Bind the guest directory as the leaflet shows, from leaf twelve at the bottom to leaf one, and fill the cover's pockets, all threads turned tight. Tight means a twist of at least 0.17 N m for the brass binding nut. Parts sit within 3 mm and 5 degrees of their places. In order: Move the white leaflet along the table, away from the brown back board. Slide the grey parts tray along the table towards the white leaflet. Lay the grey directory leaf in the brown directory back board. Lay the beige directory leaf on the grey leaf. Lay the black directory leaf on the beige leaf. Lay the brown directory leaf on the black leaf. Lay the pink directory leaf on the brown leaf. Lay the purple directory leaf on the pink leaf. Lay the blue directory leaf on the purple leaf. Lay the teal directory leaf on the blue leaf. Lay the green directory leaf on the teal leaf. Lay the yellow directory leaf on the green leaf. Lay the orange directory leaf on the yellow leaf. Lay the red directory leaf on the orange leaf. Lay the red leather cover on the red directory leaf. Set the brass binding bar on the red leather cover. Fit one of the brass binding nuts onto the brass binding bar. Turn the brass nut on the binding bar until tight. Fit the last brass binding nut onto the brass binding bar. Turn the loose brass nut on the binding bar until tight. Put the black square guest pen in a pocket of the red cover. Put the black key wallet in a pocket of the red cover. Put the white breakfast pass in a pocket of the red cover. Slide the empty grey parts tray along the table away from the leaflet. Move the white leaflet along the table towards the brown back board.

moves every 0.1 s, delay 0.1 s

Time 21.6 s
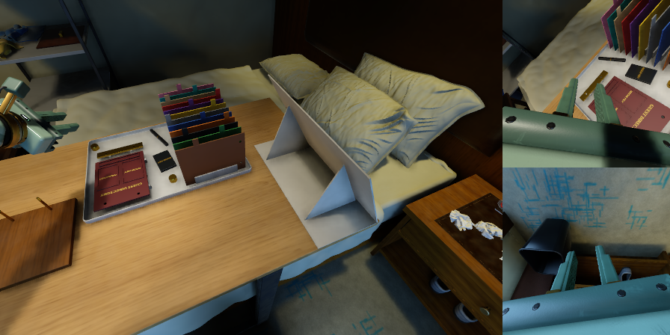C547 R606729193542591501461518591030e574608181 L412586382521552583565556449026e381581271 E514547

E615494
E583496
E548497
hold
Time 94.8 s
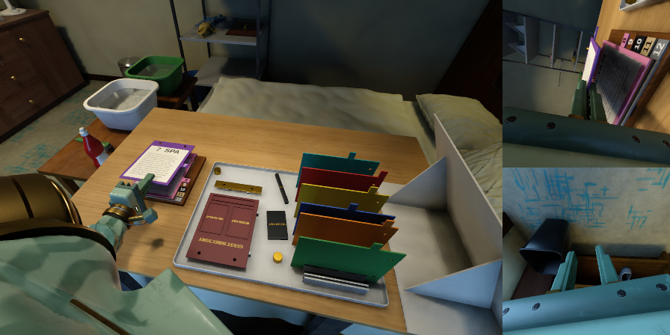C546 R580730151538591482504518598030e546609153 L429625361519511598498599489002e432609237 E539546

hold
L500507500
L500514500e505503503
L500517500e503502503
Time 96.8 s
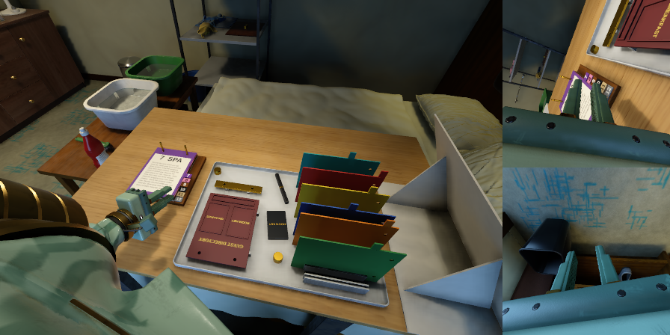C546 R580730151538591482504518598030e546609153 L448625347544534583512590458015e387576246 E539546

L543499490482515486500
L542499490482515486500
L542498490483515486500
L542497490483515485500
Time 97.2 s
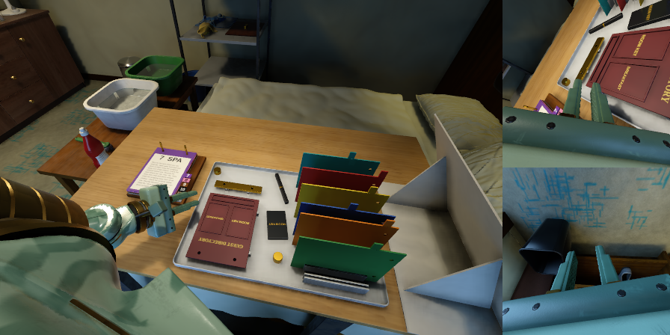C546 R580730151538591482504518598030e546609153 L468624342570541558517570430015e379567271 E539546

L541497490483515485500
L541497489483516485500
L541497490483516485500e514520526
L540496490482515486500e518526521
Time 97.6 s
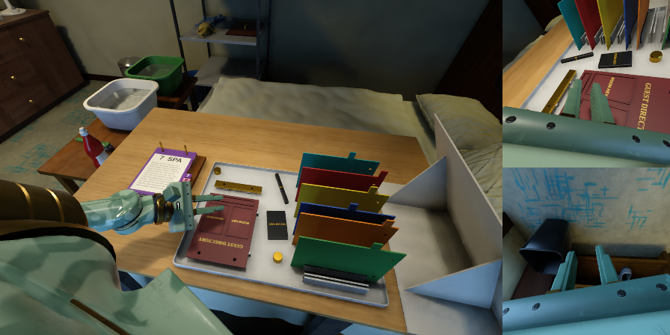C546 R580730151538591482504518598030e546609153 L484624338587536534513549414015e382570281 E539546

L539496490482515486500e522532516
L539495490483515486500e527537513
L539494490483515485500e532539511
L538495490483515485500e536540509
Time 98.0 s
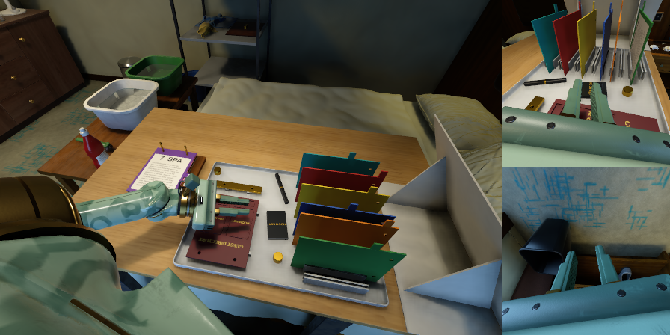C546 R580730151538591482504518598030e546609153 L501622333597522506501523403015e391583288 E539546

L534494491485513487500e538537505
L529495493488511490500e536532501
L521496495491508493500e528522500
L513498497494505495500e519514501
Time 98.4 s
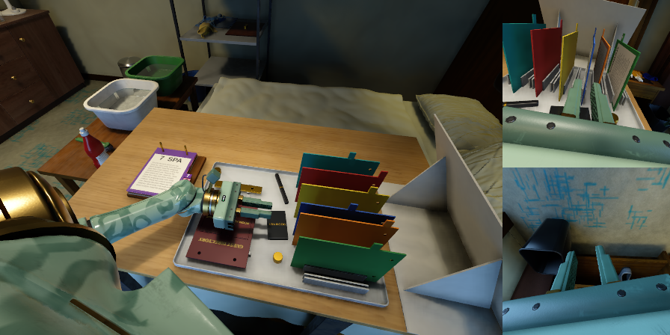C546 R580730151538591482504518598030e546609153 L515620330599503485484502401015e409600291 E539546

L506498499
hold
hold
hold
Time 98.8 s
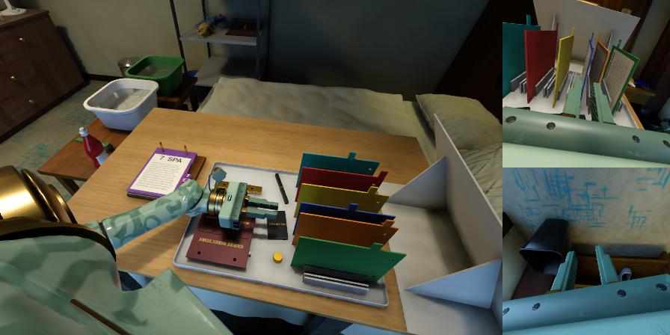C546 R580730151538591482504518598030e546609153 L517620329598500483483500402015e411602291 E539546

L518505497
L534508494
L538506493
L531502494
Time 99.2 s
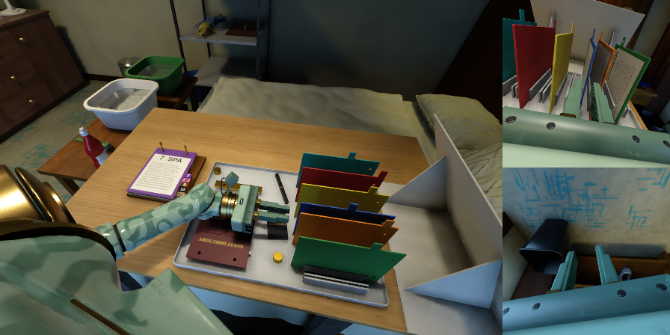C546 R580730151538591482504518598030e546609153 L526622328598500483483500402015e416605292 E539546

L522500496
L515500497500500500485
L508500498
hold
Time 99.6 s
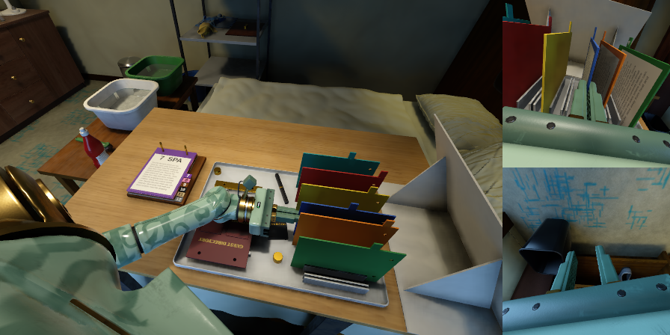C546 R580730151538591482504518598030e546609153 L535622326598500483483500402002e423608293 E539546

L500500500
L500498500
L498490501
L495480501
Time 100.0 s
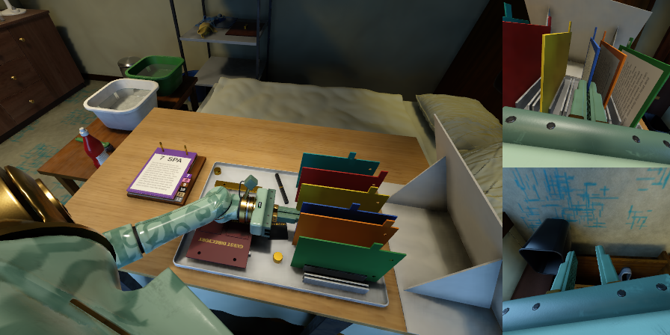C546 R580730151538591482504518598030e546609153 L535622326598500482482500402002e423608293 E539546

L494475501
L494476501
L496485501
hold
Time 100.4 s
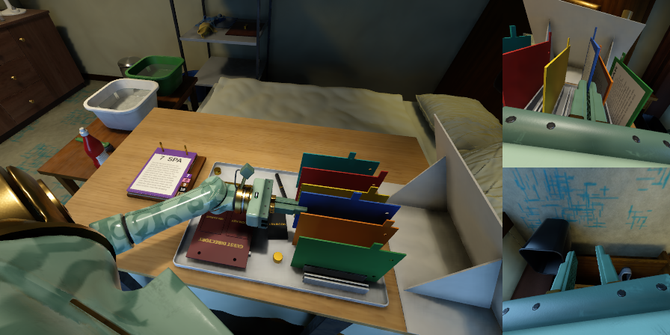C546 R580730151538591482504518598030e546609153 L532612326598501483483500402002e418604296 E539546

hold
hold
L485499503
L467499506
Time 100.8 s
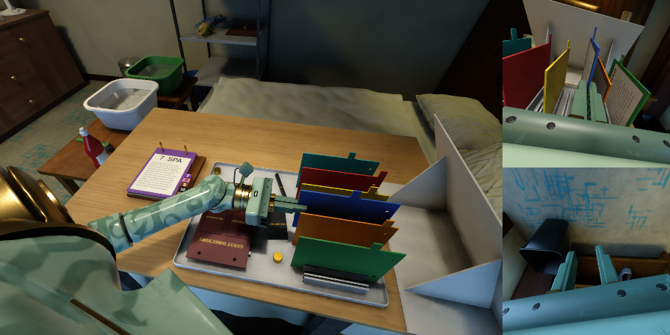C546 R580730151538591482504518598030e546609153 L532612326598500483483500402002e417604297 E539546

L451499508
L443499510e472489479
L439499511e479495472
L438499511e486499470
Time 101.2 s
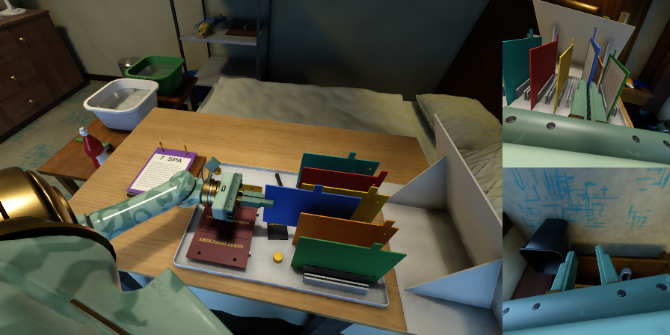C546 R580730151538591482504518598030e546609153 L510611330599501483483500401002e406598291 E539546

L438498512501500500500e489498473
L440498512502498501500e487493480
L449494512507494505500e481486481
L460489513513489510500e480484478
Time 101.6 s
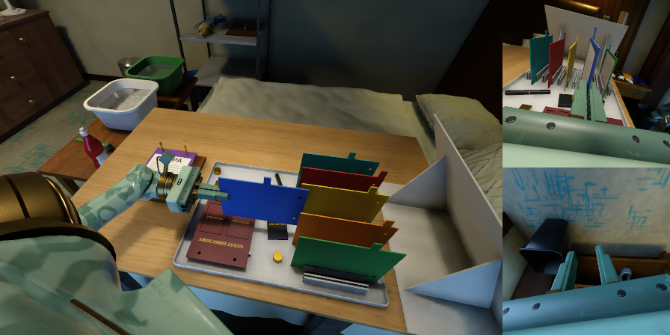C546 R580730151538591482504518598030e546609153 L484611336599503486485502401002e400596280 E539546

L471486513517486513500
L477486513519485514500
L479487512519485514500
L479488512519484514500
